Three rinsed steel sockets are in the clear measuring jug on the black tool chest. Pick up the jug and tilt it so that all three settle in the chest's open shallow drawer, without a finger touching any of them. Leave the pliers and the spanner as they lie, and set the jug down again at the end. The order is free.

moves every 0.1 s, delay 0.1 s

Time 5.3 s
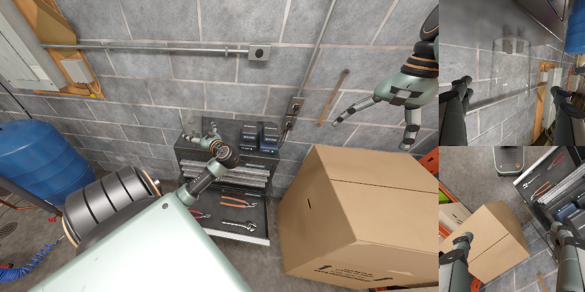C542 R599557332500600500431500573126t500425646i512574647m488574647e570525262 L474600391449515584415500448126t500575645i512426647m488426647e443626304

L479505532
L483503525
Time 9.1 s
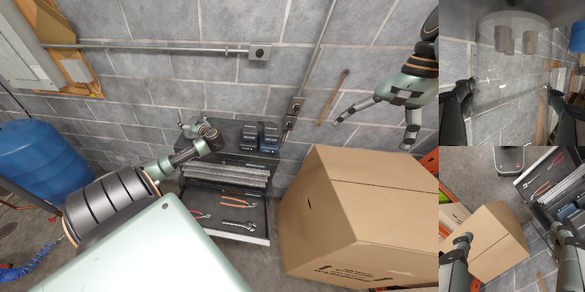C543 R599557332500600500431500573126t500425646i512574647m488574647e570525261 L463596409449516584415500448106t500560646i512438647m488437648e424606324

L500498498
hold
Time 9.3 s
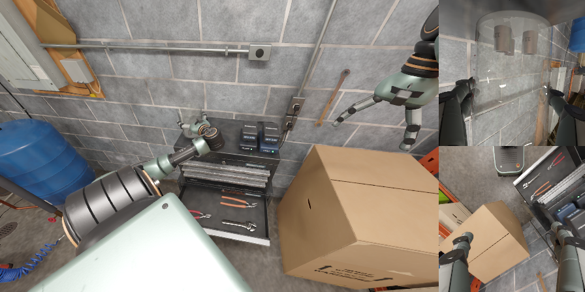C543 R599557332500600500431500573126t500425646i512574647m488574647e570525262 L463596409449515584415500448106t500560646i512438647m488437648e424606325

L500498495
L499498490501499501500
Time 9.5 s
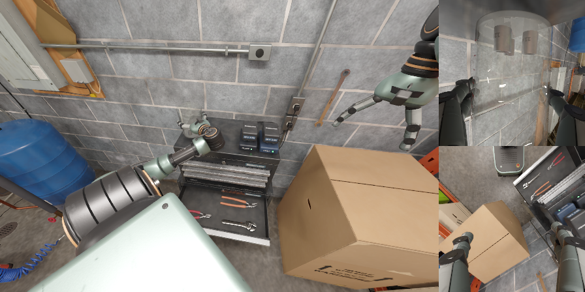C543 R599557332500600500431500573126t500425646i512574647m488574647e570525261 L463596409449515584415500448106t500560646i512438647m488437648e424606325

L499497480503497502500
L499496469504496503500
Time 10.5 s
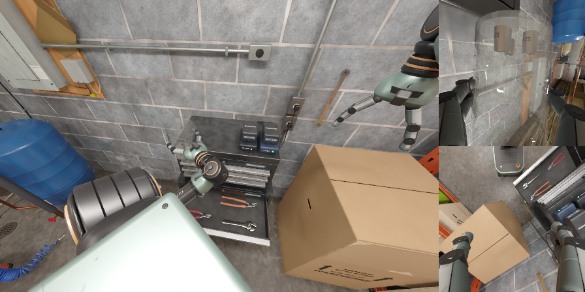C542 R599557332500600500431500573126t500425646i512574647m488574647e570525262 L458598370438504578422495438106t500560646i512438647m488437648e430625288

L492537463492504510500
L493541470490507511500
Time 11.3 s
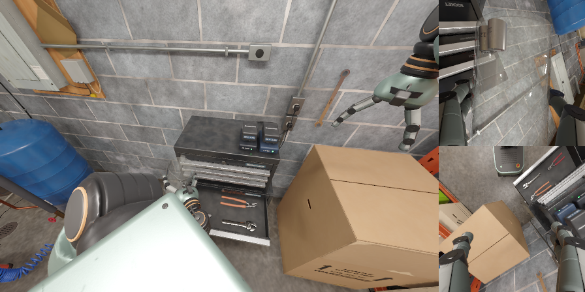C542 R599558332500600500431500573126t500425646i512574647m488574647e570525262 L454633347454513588418457463106t500560646i512438647m488437648e426613240

L506539490490512510500
L508539492491511511500
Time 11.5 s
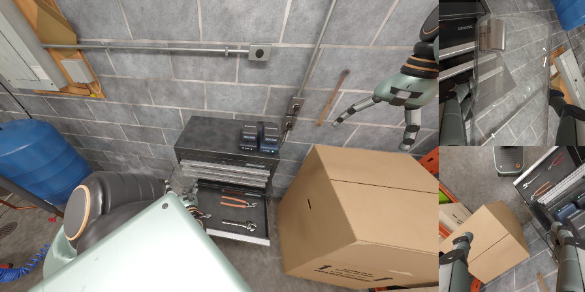C542 R599558332500600500431500573126t500425646i512574647m488574647e570525262 L455641345461517591418448475106t500560646i512438647m488437648e424611237

L509539495491511511500
L512541498491512512500
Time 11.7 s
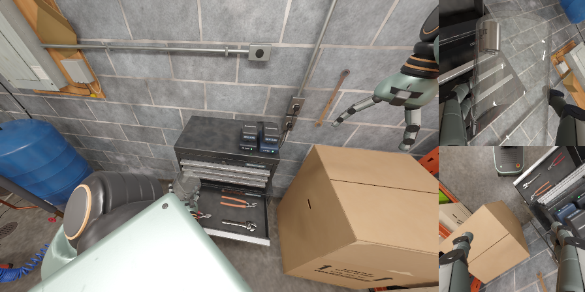C542 R599558332500600500431500573126t500425646i512574647m488574647e570525262 L457650344467520592421440485106t500560646i512438647m488436648e424610236

L514541500491512512500t500482501i500520502m500513502
L515542502492511512500
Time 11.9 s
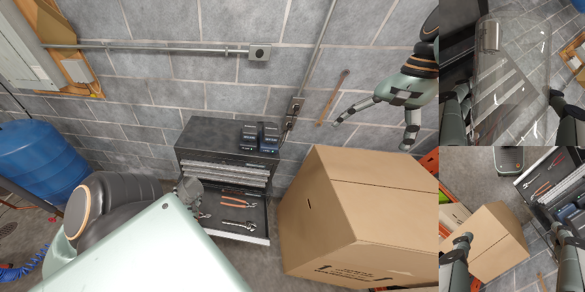C542 R599558332500600500431500573126t500425646i512574647m488574647e570525262 L459659343473523594426433496106t500560646i512438647m488436648e424611238

L516542504493511512500
L518544507493512513500
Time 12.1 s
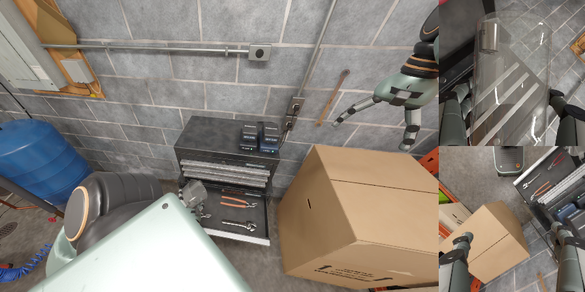C542 R599558332500600500431500573126t500425646i512574647m488574647e570525262 L463669344479527594433426506106t500560646i512438647m488437648e426614240

L519543508493511514500
L518541509494510514500
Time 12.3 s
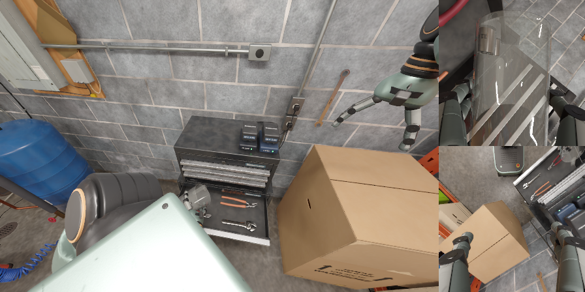C542 R599558332500600500431500573126t500425646i512574647m488574647e570525262 L467679346485529594441421515106t500560646i512438647m488437648e428617245

L517538509495510515500
L515533509495510515500
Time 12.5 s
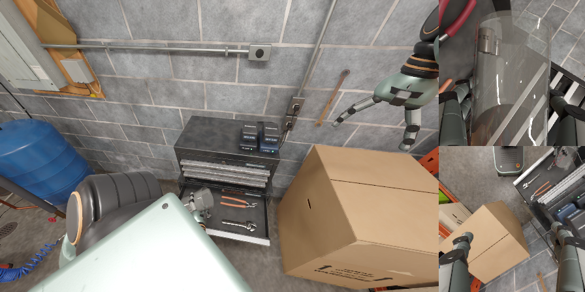C542 R599558332500600500431500573126t500425646i512574647m488574647e570525262 L471688348488532594451416523106t500560646i512438647m488437648e432621249

L512527508496509516500
L510522508497508517500
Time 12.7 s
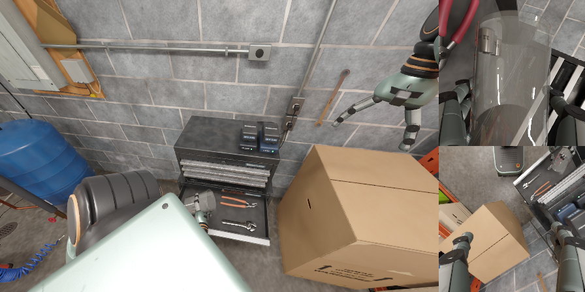C542 R599558332500600500431500573126t500425646i512574647m488574647e570525262 L474696350491534594463412529106t500560646i512438647m488437648e435624253

L508518507498507517500
L508514506498506516500
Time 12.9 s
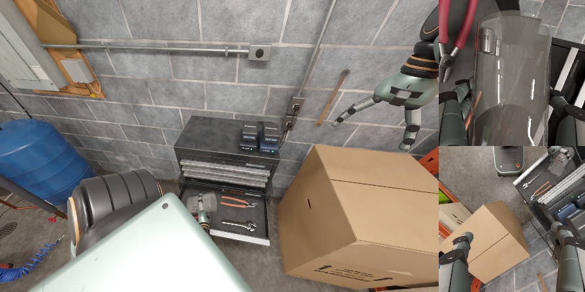C542 R599558332500600500431500573126t500425646i512574647m488574647e570525262 L477701352493535593477408532106t500560646i512438647m488437648e439626257

L508511505498506515500
L508509504499505514500
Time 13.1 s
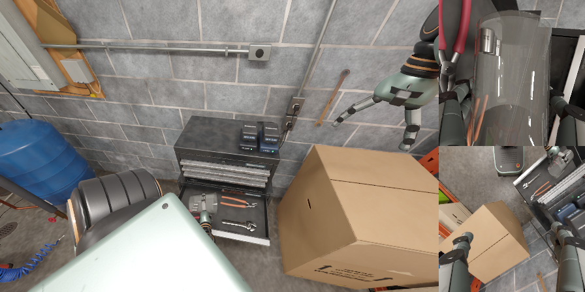C542 R599557332500600500431500573126t500425646i512574647m488574647e570525262 L478705353493535593489407534106t500560646i512438647m488437648e442628260

L506506502499505513500
L506503501499504511500
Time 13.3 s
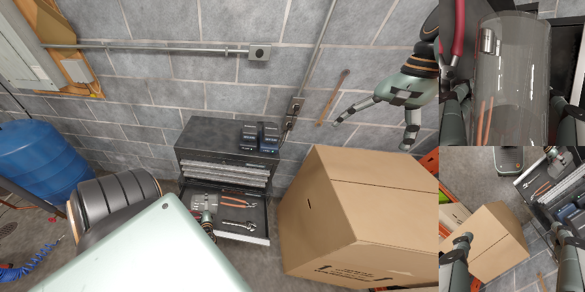C542 R599558332500600500431500573126t500425646i512574647m488574647e570525262 L480707354493535593501406535106t500560646i512438647m488437648e444629262

L505501500499503509500
L504501500499502507500
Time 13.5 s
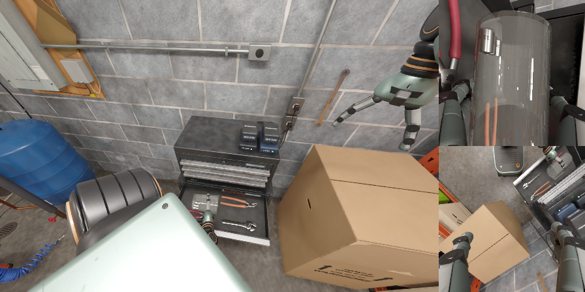C542 R599558332500600500431500573126t500425646i512574647m488574647e570525262 L481708355493535593510407536106t500560646i512438647m488437648e446629263

L503501500500502506500
L503500500500502505500
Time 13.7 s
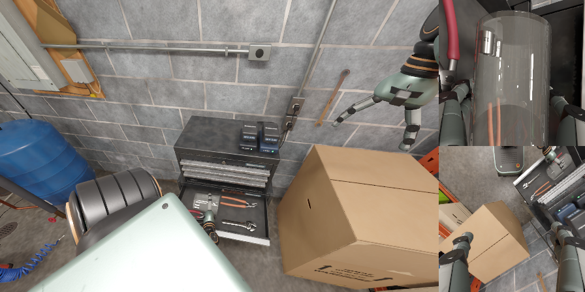C542 R599557332500600500431500573126t500425646i512574647m488574647e570525262 L482709355493536593516408536106t500560646i512438647m488437648e447630264

L503499499500502505500
L503499499499502505500
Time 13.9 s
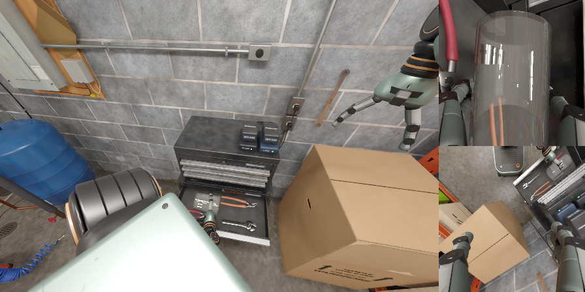C542 R599557332500600500431500573126t500425646i512574647m488574647e570525262 L483709356493535593520409536106t500560646i512438647m488437648e448630264

L503499499499502506500
L504498499500502506500
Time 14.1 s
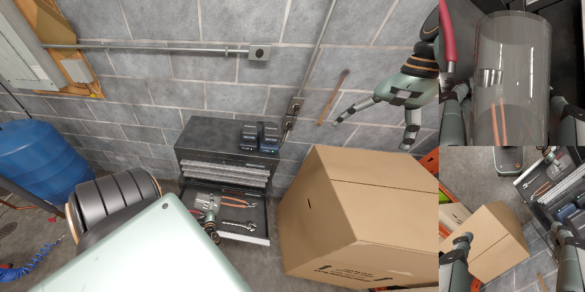C542 R599557332500600500431500573126t500425646i512574647m488574647e570525262 L483709355493535593524410536106t500560646i512438647m488437648e448630264

L504498499500502505500
L503499499500502505500
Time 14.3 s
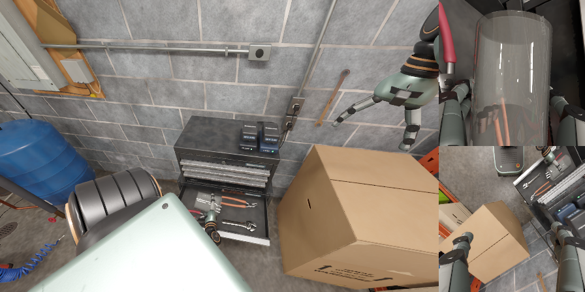C542 R599557332500600500431500573126t500425646i512574647m488574647e570525262 L484709356493535593528411536106t500560646i512438647m488437648e449630265

L503499499500502506500
L504498499500502506500
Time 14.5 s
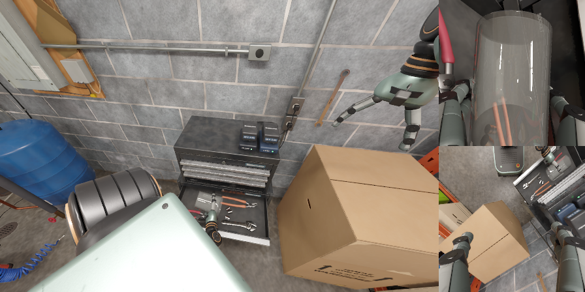C542 R599557332500600500431500573126t500425646i512574647m488574647e570525262 L485709356493535593532412536106t500560646i512438647m488437648e449630265

L504498499499502506500
L504498499499503507500
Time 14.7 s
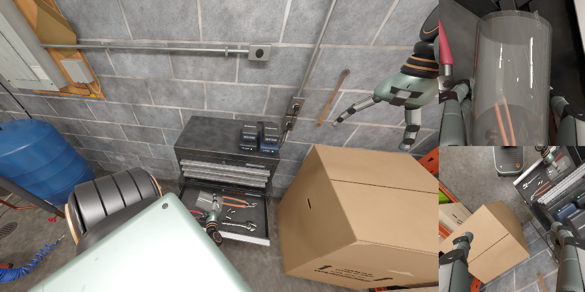C542 R599557332500600500431500573126t500425646i512574647m488574647e570525262 L486709356493535593537414535106t500560646i512438647m488437648e450630265

L504498499500503507500
L504497499500502506500
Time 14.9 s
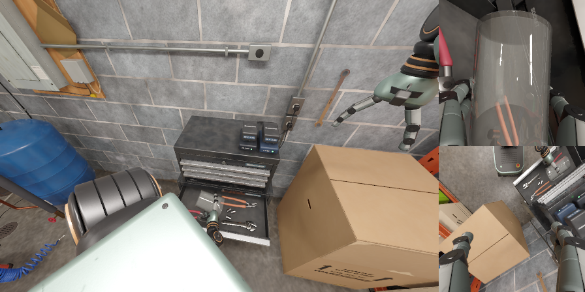C542 R599558332500600500431500573126t500425646i512574647m488574647e570525262 L487709356493536593542416535106t500560646i512438647m488437648e450630265

L503498499500501504500
L501498499500501502500
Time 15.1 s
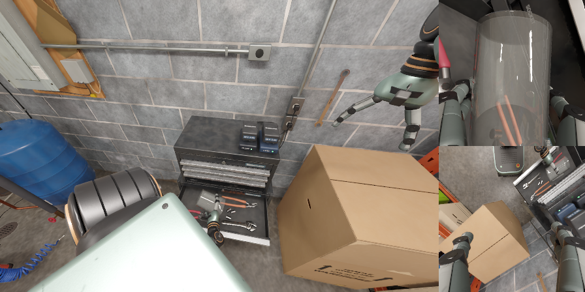C542 R599557332500600500431500573126t500425646i512574647m488574647e570525262 L488709356493535593546418535106t500560646i512438647m488437648e451630265

L500499499
hold
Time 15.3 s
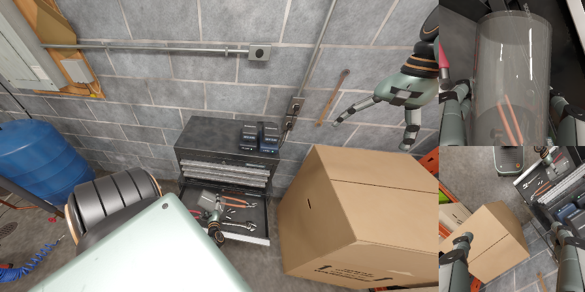C542 R599558332500600500431500573126t500425646i512574647m488574647e570525262 L488709356493535593548419534106t500560646i512438647m488437648e451630265

hold
hold
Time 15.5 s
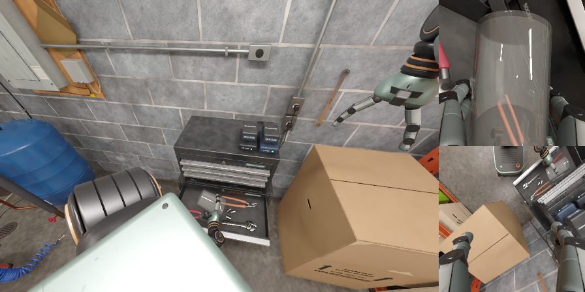C542 R599557332500600500431500573126t500425646i512574647m488574647e570525262 L488709356493535593548419534106t500560646i512438647m488437648e451630265

hold
L499499500
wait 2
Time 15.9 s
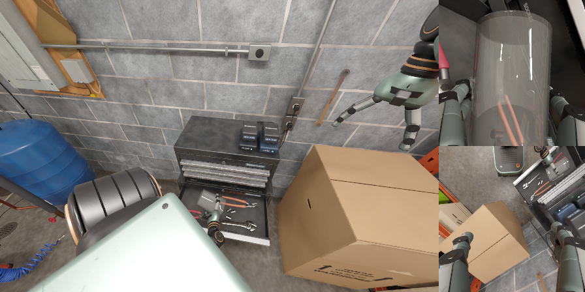C542 R599557332500600500431500573126t500425646i512574647m488574647e570525262 L488709356493535593548419534106t500560646i512438647m488437648e451630265

hold
L498498499501499497500
L496498498501497494500
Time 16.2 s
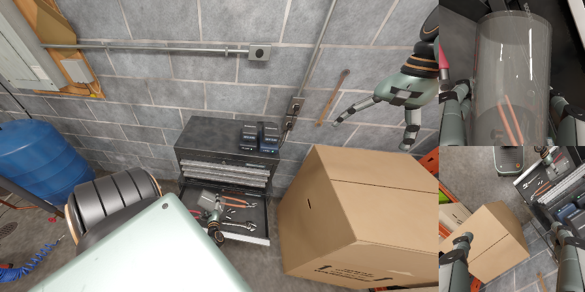C542 R599557332500600500431500573126t500425646i512574647m488574647e570525262 L488709356493535593548419534106t500560646i512438647m488437648e451630265

L493498497501496489500
L491497497502495485500
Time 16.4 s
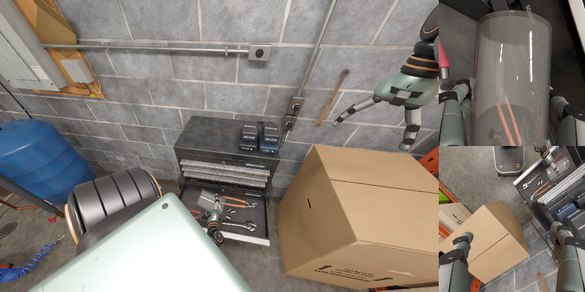C542 R599557332500600500431500573126t500425646i512574647m488574647e570525262 L487709356492535593544417535106t500560646i512438647m488437648e451630265

L489494497502493483500
L488490495502492483500
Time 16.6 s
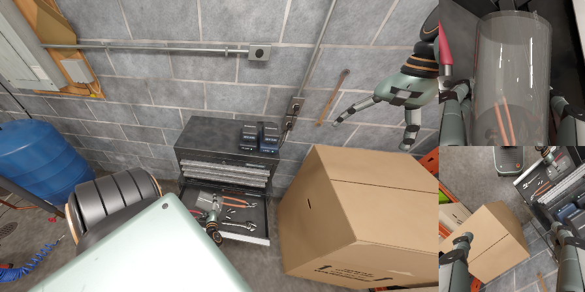C542 R599557332500600500431500573126t500425646i512574647m488574647e570525262 L485709355493535593533412535106t500560646i512438647m488437648e449630264

L487482494503492484500
L485473492505491485500
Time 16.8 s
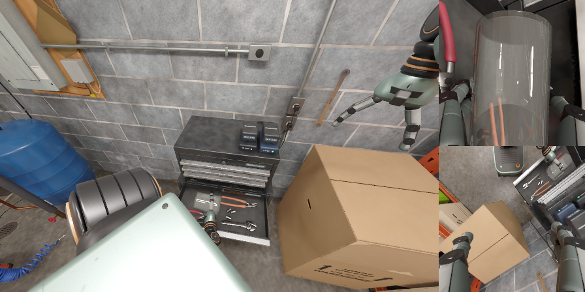C542 R599557332500600500431500573126t500425646i512574647m488574647e570525262 L483707355492535593519409536106t500560646i512438647m488437648e447629262

L482463490506491487500
L479455488506490488500
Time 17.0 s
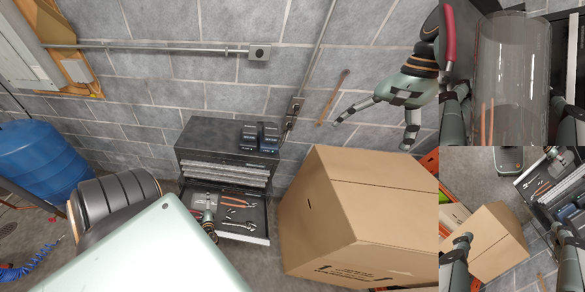C542 R599557332500600500431500573126t500425646i512574647m488574647e570525262 L480702353490533594506406534106t500560646i512438647m488437648e443628259

L479452487506490489500
L479451487506490489500
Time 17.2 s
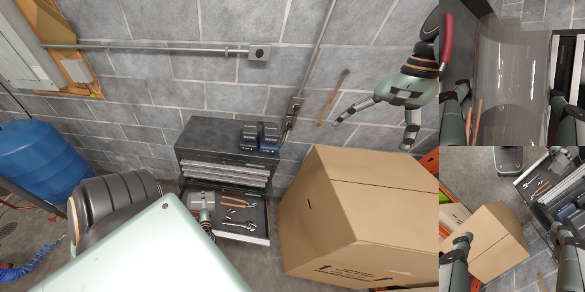C542 R599558332500600500431500573126t500425646i512574647m488574647e570525262 L475692351486531594495405530106t500560646i512438647m488437648e438625253

L479452487507491488500
L479453488508491487500
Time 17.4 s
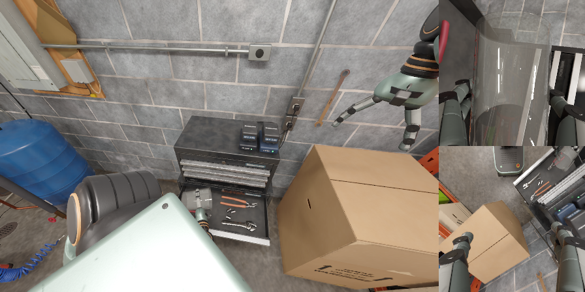C542 R599557332500600500431500573126t500425646i512574647m488574647e570525262 L470682349481529594485405526106t500560646i512438647m488437648e433621248

L480454489509491487500
L482456491510492487500
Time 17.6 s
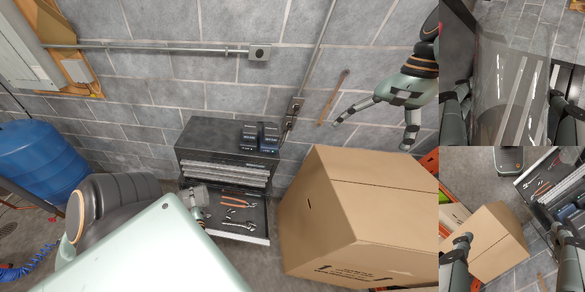C542 R599558332500600500431500573126t500425646i512574647m488574647e570525262 L466672346478526594474406520106t500560646i512438647m488437648e429617243

L485458493510492487500
L486458496510491487500
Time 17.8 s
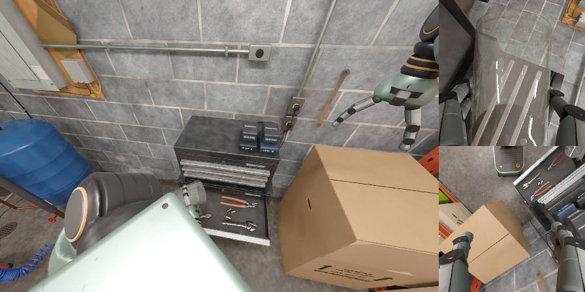C542 R599558332500600500431500573126t500425646i512574647m488574647e570525262 L462663344474522594463408512106t500560646i512438647m488437648e426613239

L488458499511491487500
L490458502512491488500
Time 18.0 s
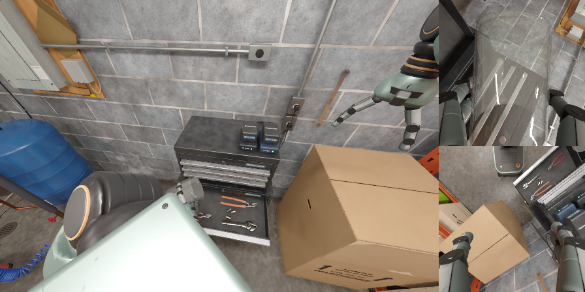C542 R599558332500600500431500573126t500425646i512574647m488574647e570525262 L458654344470519594454411503106t500560646i512438647m488437648e425611237

L492459505511491488500
L494459508511491488500
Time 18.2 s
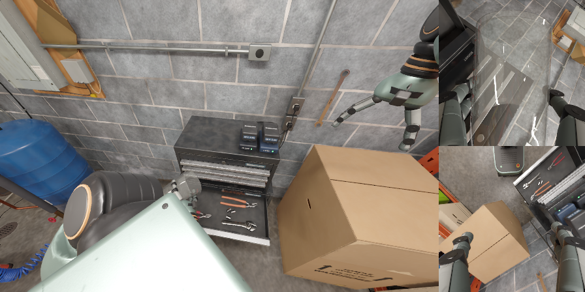C542 R599558332500600500431500573126t500425646i512574647m488574647e570525262 L456645344466514593445417492106t500560646i512438647m488437648e424610236

L497458510512491488500
L499459512513491489500
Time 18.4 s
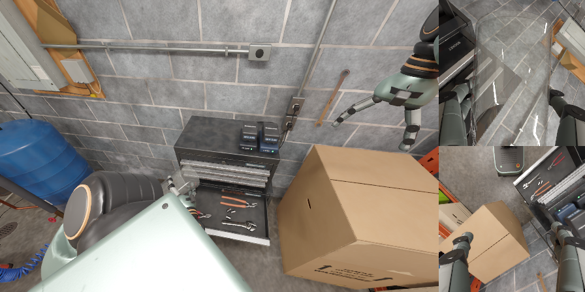C542 R599558332500600500431500573126t500425646i512574647m488574647e570525262 L455636346461510591439423482106t500560646i512438647m488437648e423611237

L501459514513492489500
L502460515513493488500
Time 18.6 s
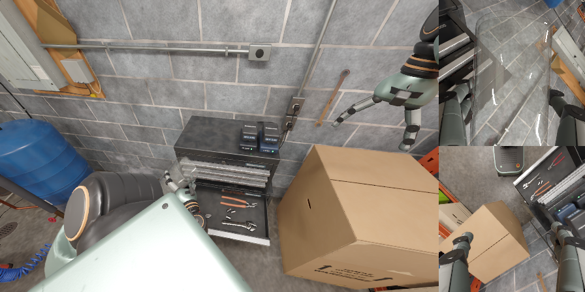C542 R599558332500600500431500573126t500425646i512574647m488574647e570525262 L454627349455506589434431471106t500560646i512438647m488437648e425613241

L503461517513494488500
L504463520512494488500
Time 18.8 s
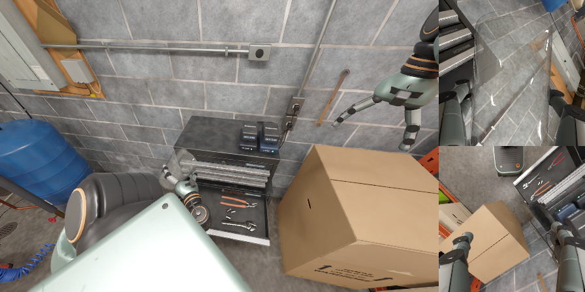C542 R599558332500600500431500573126t500425646i512574647m488574647e570525262 L454618352451502587430440461106t500560646i512438647m488437648e425617247

L505464523512494487500
L507465526512495486500
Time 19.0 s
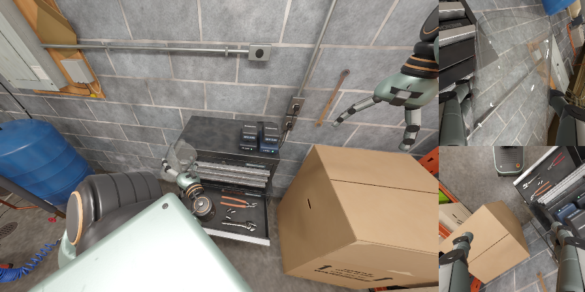C542 R599558332500600500431500573126t500425646i512574647m488574647e570525262 L455611357447499585427451453106t500560646i512438647m488437648e426621256

L508468530512497486500
L509474534510499485500
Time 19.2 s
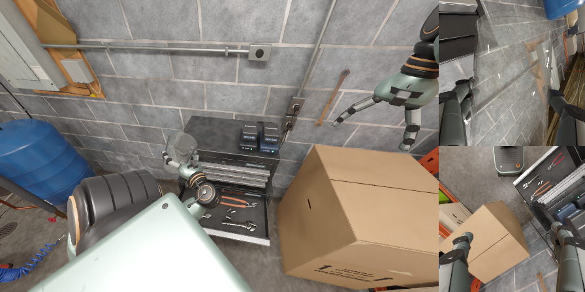C542 R599557332500600500431500573126t500425646i512574647m488574647e570525262 L457603362443497582424463446106t500560646i512438647m488437648e427624269

L510480542508500484500
L509487547505501485500
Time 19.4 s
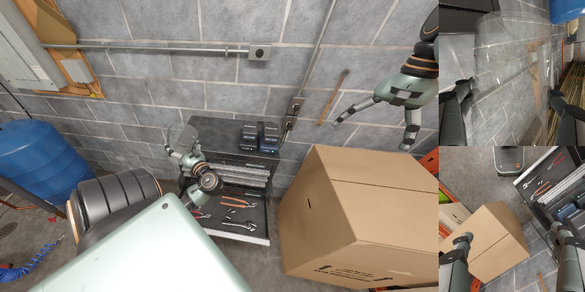C542 R599558332500600500431500573126t500425646i512574647m488574647e570525262 L459598370442497582421476443106t500560646i512438647m488437648e427625284

L507494549502502488500
L506498551499502489500
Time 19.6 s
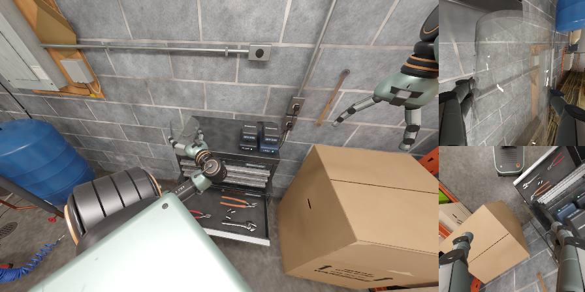C542 R599557332500600500431500573126t500425646i512574647m488574647e570525262 L461595380442501582419487443106t500560646i512438647m488437648e427622299

L504502548497503491500
L502506542497503492500
